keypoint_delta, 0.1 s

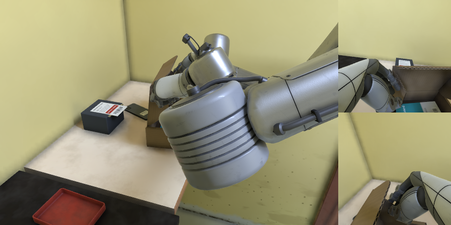R 21 363 913, -65 74 18, 26 0 97, 0, tips 17 43 133, 27 58 136, 7 55 133, -11 47 60. L -7 364 722, 0 78 62, 100 -3 3, 13, tips 16 -35 134, 25 -63 133, 6 -65 135, -11 -44 68. Base. Camera 544, -1 50 87, 100 1 0

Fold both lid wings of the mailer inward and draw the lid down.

R524521491480479506480479506t500521491i495483492m500493497r500499500 L514511494514501495499500501t499503501i501494501m501495501r500500503 B500500500
